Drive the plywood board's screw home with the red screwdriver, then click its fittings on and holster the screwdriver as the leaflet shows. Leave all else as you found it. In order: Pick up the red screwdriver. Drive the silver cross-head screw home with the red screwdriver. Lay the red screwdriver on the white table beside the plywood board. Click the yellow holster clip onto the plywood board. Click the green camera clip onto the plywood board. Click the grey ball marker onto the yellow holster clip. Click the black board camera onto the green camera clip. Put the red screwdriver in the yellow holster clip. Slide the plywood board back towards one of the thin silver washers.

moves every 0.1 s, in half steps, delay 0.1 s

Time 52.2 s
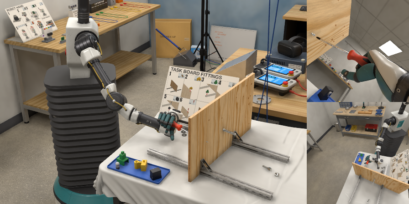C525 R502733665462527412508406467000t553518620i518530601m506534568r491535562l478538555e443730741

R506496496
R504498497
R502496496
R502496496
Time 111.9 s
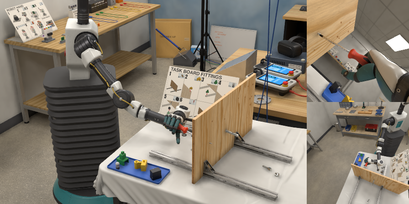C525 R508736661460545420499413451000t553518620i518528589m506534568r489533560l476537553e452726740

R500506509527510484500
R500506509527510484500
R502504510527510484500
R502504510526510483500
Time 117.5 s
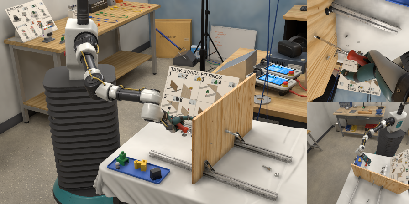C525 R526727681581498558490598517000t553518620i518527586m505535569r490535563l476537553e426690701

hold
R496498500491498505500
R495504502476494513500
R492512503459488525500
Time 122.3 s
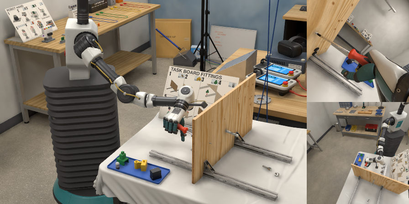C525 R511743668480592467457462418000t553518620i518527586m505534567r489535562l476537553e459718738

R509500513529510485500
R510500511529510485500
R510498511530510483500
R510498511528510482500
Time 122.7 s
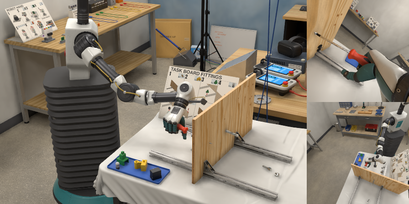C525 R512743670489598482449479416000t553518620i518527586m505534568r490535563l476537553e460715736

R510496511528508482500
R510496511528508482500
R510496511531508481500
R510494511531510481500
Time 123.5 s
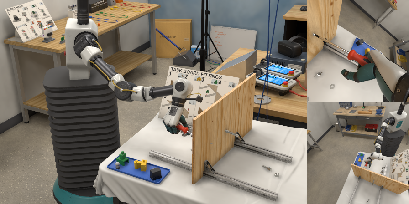C525 R516743675515598516439522424000t553518620i518527586m505535569r490536564l476537553e457710728

R508490511531508481500
R508490511529508481500r501501491
R508490511530508479500r501502491
R509488509532508480500r502502492
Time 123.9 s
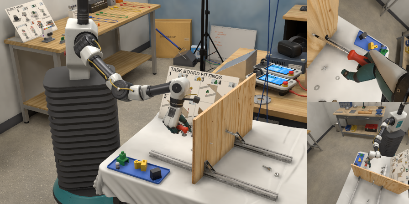C525 R518742677528591530439541432000t553518620i518527586m505535568r490534561l476537553e454707723

R507486508531508481500
R507486508531508481500
R507488508529508481500
R508486506530508479500
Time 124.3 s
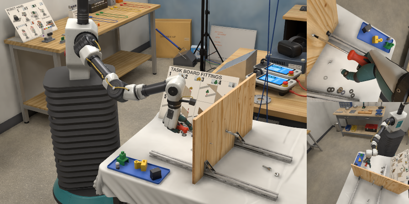C525 R520740679540582541441557443000t553518620i518527586m505534568r491534561l476537552e449704718

R506486505530510479500i500500499r499504499
R506486505532510480500i500500497r499505500
R505486504531508481500r499505501
R506484505529508481500i500500497r500504498
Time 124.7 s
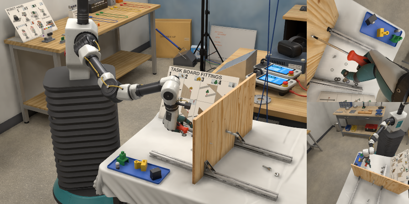C525 R522738680554566552447575459000t553518620i518527584m505534569r490535563l476537553e443701712

R505484504529508481500i500500498r501503495
R505484504530508479500r502501492
R503484504530508479500
R504484502529508481500
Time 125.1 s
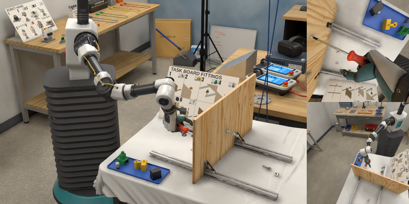C525 R524736681564550558456586476000t553518620i518527582m505535570r490536564l476537553e438698708

R504484502529508481500r500502494
R504484502530508479500r500502494
R502484501530508479500i500500498r500502493
R502484501529508481500r501502492
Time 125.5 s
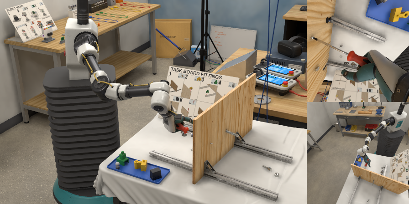C525 R525732681573531561466594493000t553518620i518527581m505535569r490535563l476537552e434695705

R502484501529508481500i500500497r502502491
R502484501527508480500
R500484500524508478500
R500484500515506478500
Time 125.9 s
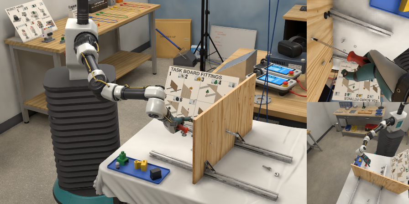C525 R526730681578514561477597508000t553518620i518527579m505534569r490534561l476537552e431693703

R499488502508502484500
R498490504504500491500r499504498
R500492504r499505499
Rr499505500
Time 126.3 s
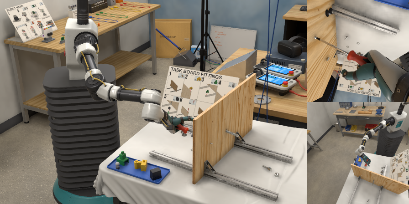C525 R526728680581500558489598516000t553518620i518528579m505534568r491534561l476537552e427691702

Rt500499500r500504498
Rr501503496
Rt500498500r502502493
hold
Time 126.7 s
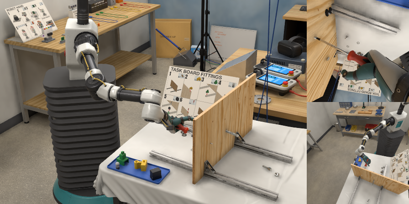C525 R526728680581500558488598517000t553518620i518528579m505535569r490536564l476537553e427691702

hold
Rt501498500r499503496
Rt501499500r499503495
Rt500502499
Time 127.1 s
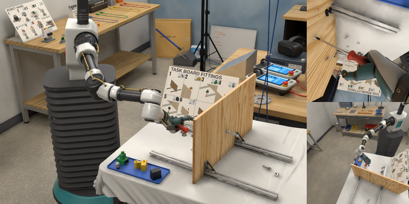C525 R526727680581500558489598517000t553516620i518528579m505535569r491535562l476537553e427691702

Rr500502494
Rr500502493
Rt500502500r501502493
hold
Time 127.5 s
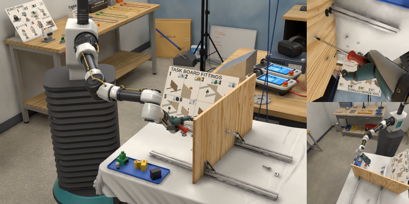C525 R526727680581500558489598517000t553518619i518528579m505535569r490534562l476537553e427691702

hold
hold
hold
hold
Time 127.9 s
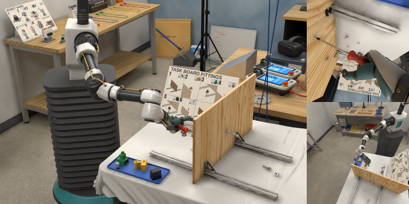C525 R526727680581500558489598517000t553519619i518528579m505534569r490534561l476537553e427691702

hold
hold
hold
hold
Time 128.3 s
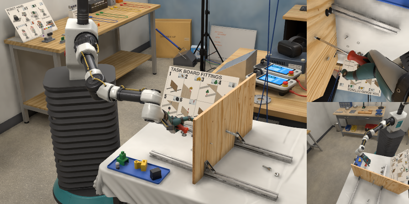C525 R526727680581499558489598517000t553519619i518528579m505534568r490534561l476537552e427691702

hold
hold
hold
R497498505487496505500
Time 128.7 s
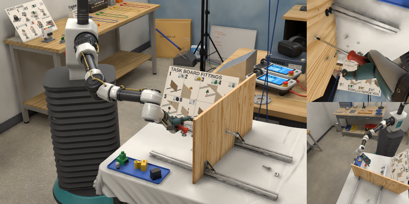C525 R526727680581499558489598517000t553519619i518528579m505534568r490534561l476537552e427691702

R495504506473490514500
R493512506455486530500
R492518507444482540500
R491520505436482547500
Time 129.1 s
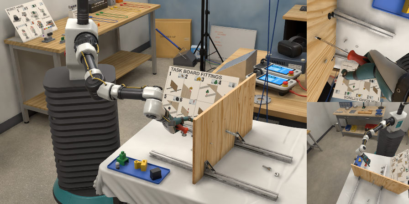C525 R526729680579510560483598506000t553519619i518528579m505534568r491534561l476537553e427691701

R490520502435482549500
R490518498435484549500
R487516494437484548500
R486514493438484546500
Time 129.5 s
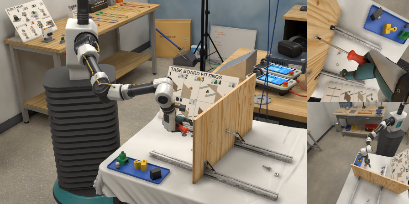C525 R523736680563555555457583465000t553519619i518528579m505534568r491533560l476537553e436699707

R485512490441484545500
R483510490438484546500
R484506488437484548500
R483504485437484550500
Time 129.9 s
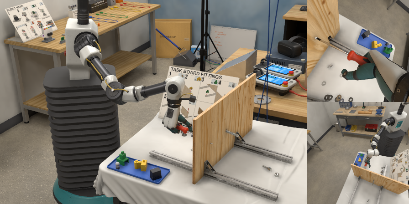C525 R519741676533590528442543431000t553519619i518528579m505534568r491533561l476537553e449708720

R482500482434482551500
R480496482434482551500
R481494480434482551500
R483490481435484549500
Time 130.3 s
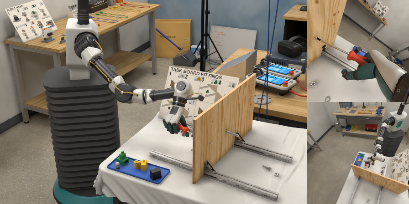C525 R514743670501599489445492417000t553519619i518528579m505534568r491533560l476537553e457715733

R483486479433482548500
R485482480432482550500
R485478480432482550500
R488474483432482550500
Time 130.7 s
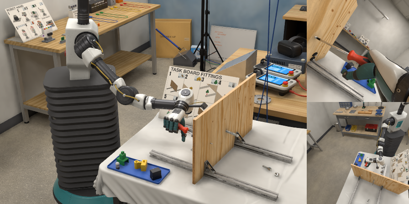C525 R510741664475582449465443426000t553519619i518528579m505534568r491533560l476537553e457721739

R490472484433482548500
R493472488440484542500
R495476491452488535500
R495482496469492523500
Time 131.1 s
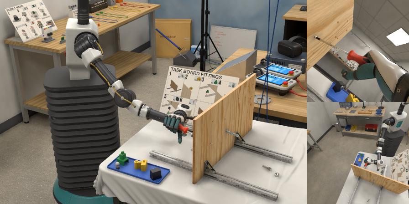C525 R509736660463548420492413451000t553519619i518528579m505534568r491533560l476537553e453725740

R498488499484494510500
hold
hold
hold
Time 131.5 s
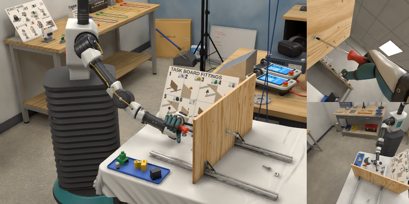C525 R508733659462527411507405469000t553519619i518528579m505534568r491533560l476537553e452725739

R496498503503500504500
R498500504506500507500
R498502504510502507500
R498504504513502506500
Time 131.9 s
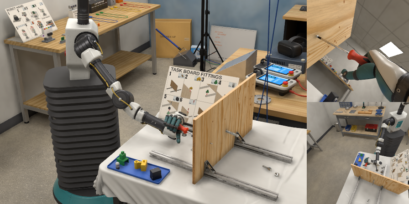C525 R508733659462526411509406468000t553519619i518528579m505534568r491533560l476537553e451726739

R498506504518504500500t500497500r499505499
R498508504520506494500r499505501
R500508504520508490500r498506501
R500510504520508490500
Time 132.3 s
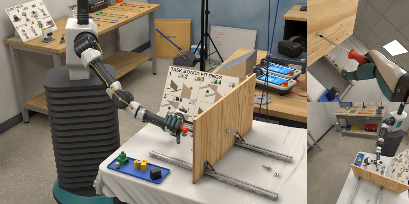C525 R508734659460536416506409458000t553517619i518528580m506535568r490535563l476537553e451726739

R502508505520508490500r499504497
R502508505523508489500r500502494
R501508507523508489500
R501508507523508489500
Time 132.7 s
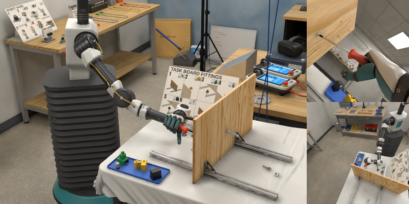C525 R508736660461547421498414449000t553516619i518528580m505535569r490535564l476537553e453725740

R501508507522508491500
R501506507522508491500
R502506505523508489500
R504506506523508489500
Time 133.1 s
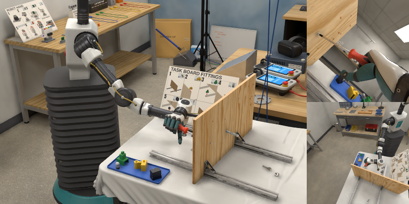C525 R509738662463562430487422438001t553516619i518528580m506535568r490535563l476537553e455724740

R504506506523508489500
R503506508522508491500
R503506508523508489500
R503506508523508489500
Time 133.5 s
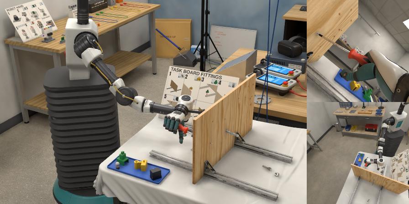C525 R509740663466571439478431431001t553516619i518528580m506535568r490535563l476537553e456722740

R504504506523510489500
R506504507522508491500
R505502509522508491500
R505504509522508491500t500501500r501504497
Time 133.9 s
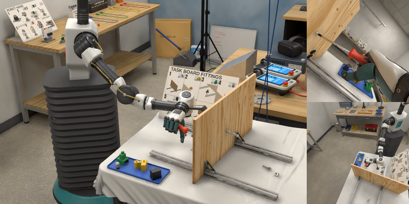C525 R510741665471582451468444424000t553516619i518528579m506534567r490534562l476537553e458720740

R506502507523508489500
R507502508521506488500r502504496
R507502508520506490500
R507502508520508490500t500499500r501503496
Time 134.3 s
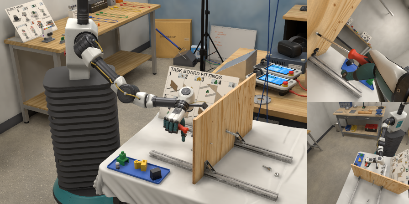C525 R511742666477590462461456419000t553517619i518528579m506534567r491534562l476537553e459718739

R506500507522508491500r500503496
R507500508522508491500
R507500508522506491500
R507500508520506490500
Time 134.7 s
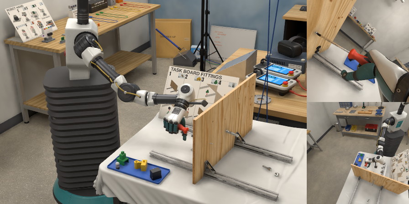C525 R512743668484596476453471417000t553516619i518528579m506534567r491534561l476537553e460716737

R507500508520508490500
R507500508520508490500
R507498508522508491500
R507498508522506491500r499504498
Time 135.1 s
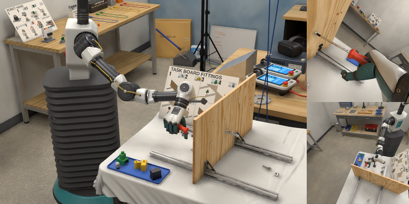C525 R513744670493599487447485416000t553516619i518528579m506534567r491534561l476537553e460714736

R507496508523506489500r498504498
R507496508523506489500
R506496507523508489500
R507498508522506491500r500503496
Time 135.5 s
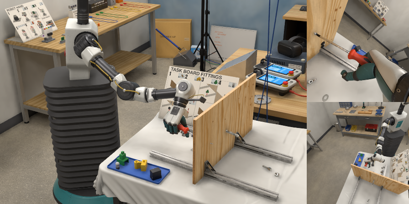C525 R515744672500600498444499417000t553516619i518528579m505534568r490535563l476537553e460712733

R507498508523506489500r501503495
R507496508521506488500
R507496508521506488500
R506496507523506489500
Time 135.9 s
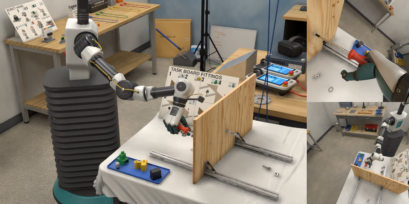C525 R516743674510599511440515421000t553516619i518528579m505534568r490535562l476537553e459710730

R507494508523506489500
R506494507523506489500
R508494506524506487500
R506494505524506487500
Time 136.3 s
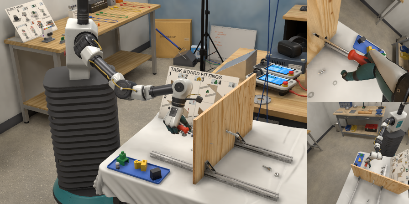C525 R518743675519596522439529426000t553516619i518527579m505535568r490535563l476537553e458708727

R506492505524506487500r501502494
R506492507524506487500r501502493
R506492507524506487500r502502492
R506492505522506486500
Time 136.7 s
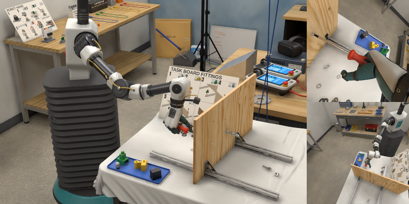C525 R519742677528591532439542433000t553516619i518527579m505535568r490535562l476537553e455706724

R506490505522506486500r502502492
R506490505522508486500
R505490504524508487500
R505490504524506487500
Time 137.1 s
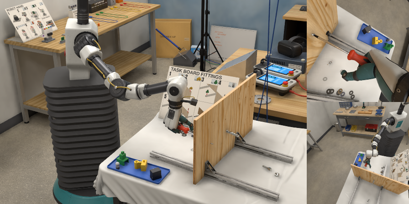C525 R521741678539582541441557443000t553516619i518527578m505534568r491534562l476537553e452704720

R505490504524506487500
R505490504522506486500r499504497
R503490504522506486500r498504498
R503490504522506486500
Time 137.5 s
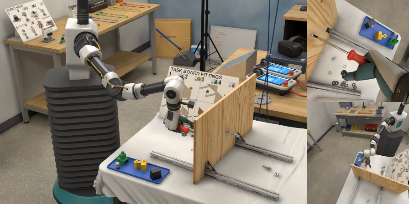C525 R522739679547573549444568453000t553516619i518527578m505534568r490535562l476537553e449702716

R503488504522506486500
R503488504522508486500r501502494
R503488504522506486500r502502492
R503488504523506484500
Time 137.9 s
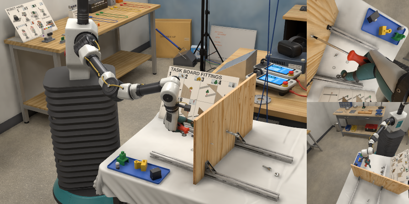C525 R524737680556562555449578464000t553516619i518527578m505535569r489535563l476537553e445700713

R501488503523506484500
R502488501522508486500i500500498r500503496
R502490501522508486500r501503495
R502488501522506486500i500500498
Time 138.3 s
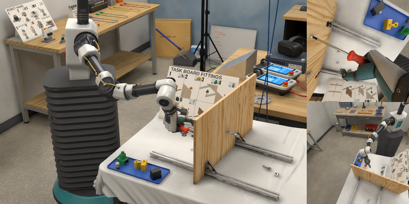C525 R525735680564549559455586476000t553516619i518527577m505534569r490535562l476537553e441698710

R500488500522506486500i500500498r502502494
R500488500522506486500r502502493
R502490501522508486500r502502492
R500490500522508486500
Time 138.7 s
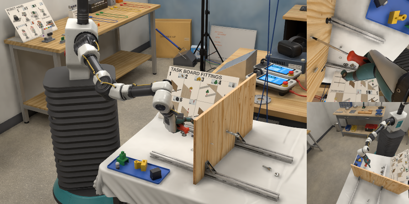C525 R526733681570536562463592489000t553516619i518528576m505534569r491535562l476537553e438696707

R500488500522506486500
R500490500522506486500
R500488500522506486500i500500499r499504497
R501490498522508486500
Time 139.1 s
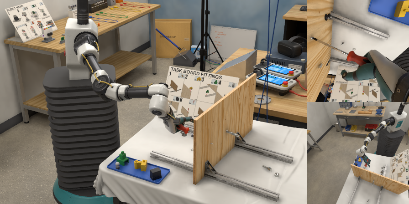C525 R526731680576521562471596502000t553516619i518528575m505534569r491534562l476537552e435695706

R499490497522508486500r499504497
R498488499520508485500
R498486499516506481500r501502494
R499486502509504480500r503502493
